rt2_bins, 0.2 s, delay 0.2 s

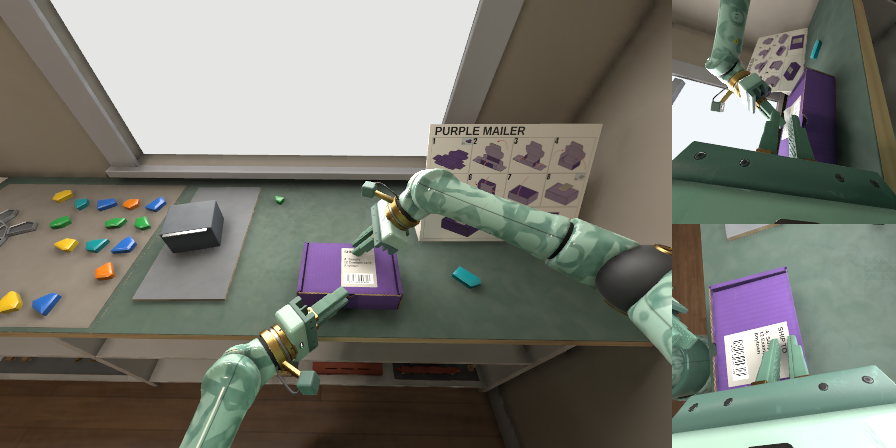R 524 -52 881, 2 59 -81, 100 -3 1, 12. L 391 -8 896, 65 -76 -5, -8 0 -100, 14. Base. Head 0 46. Camera 159 0 1337, 70 0 -72, 0 -100 0

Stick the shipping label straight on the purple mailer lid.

0 128 128 128 128 128 128 225 129 127 128 128 128 128 222 128 128 128 128 128
